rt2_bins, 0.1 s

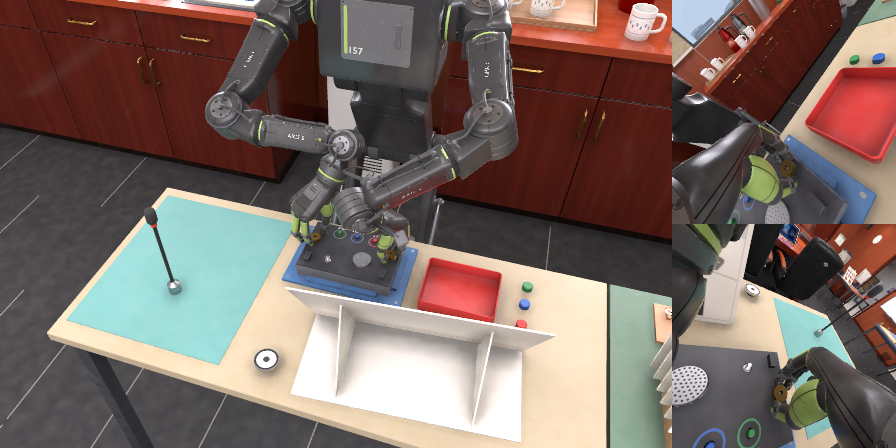R 430 -40 863, 0 1 -100, 82 -58 0, 21, tips 15 27 125, 24 61 126, 6 64 125, -10 40 66, -21 39 59. L 430 136 862, 0 0 -100, 91 -42 0, 20, tips 15 -28 124, 24 -63 125, 6 -64 125, -10 -40 66, -22 -39 59. Base. Camera 1281 319 1789, -68 -24 -69, -32 95 -2

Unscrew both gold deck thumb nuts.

0 128 128 128 128 128 153 244 128 132 127 128 126 127 128 127 127 128 128 128 128 128 128 128 128 128 128 128 153 245 128 128 128 128 128 128 128 128 128 128 128 126 128 128 126 128 128 128
